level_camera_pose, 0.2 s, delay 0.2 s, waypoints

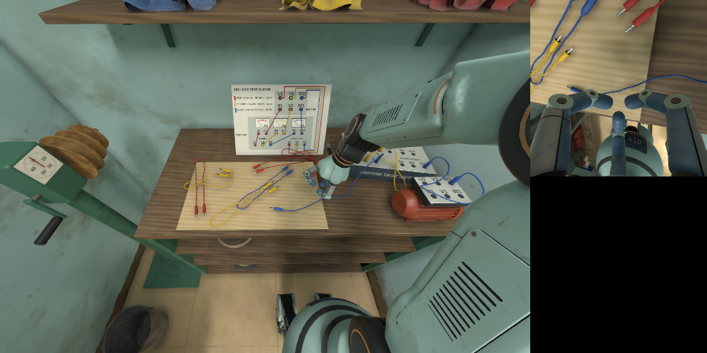R 183 517 343, -22 98 3, 86 21 -47, 19, tips 0 -17 133, 15 9 133, -15 9 133. Base. Camera 1521, 0 80 60, 100 0 0
R546629336478598503586521453019t500500500i500500500m500500500 B500500500

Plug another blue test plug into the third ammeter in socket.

R532633330462592507586538466019t500499500m499500499 B499500500
